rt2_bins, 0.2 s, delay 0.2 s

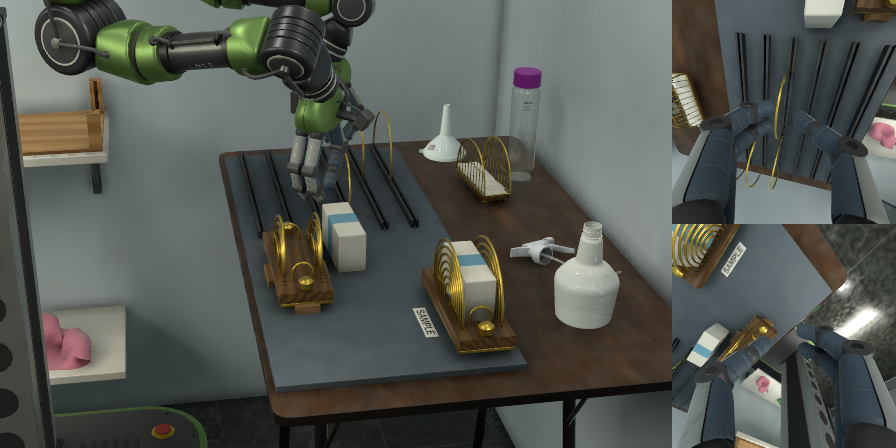R 404 -374 263, 0 0 -100, -64 -77 0, 28, tips 0 -23 145, 12 22 146, -12 22 146. L 505 74 173, 19 -1 -98, -98 0 -19, 20, tips 0 19 146, 12 -18 146, -12 -18 147. Base. Camera 180 -1815 888, 15 89 -43, 99 -17 1

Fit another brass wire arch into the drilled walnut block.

0 128 128 128 128 128 128 198 128 128 128 128 128 128 128 128 128 129 129 110 128 128 128 215 128 128 128 128 128 128 128 128 128 128 128 128
